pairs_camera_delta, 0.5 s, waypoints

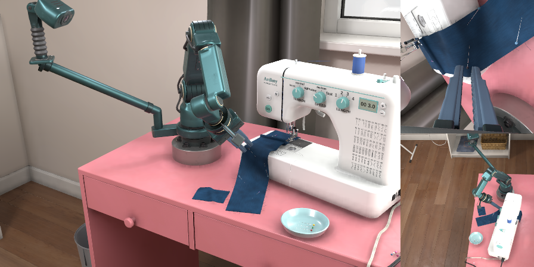R 119 31 1242, 49 40 77, -73 67 12, 11. Camera 587, -3 -93 -37

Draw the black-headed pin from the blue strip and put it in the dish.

position x=+5 y=+4 z=+7
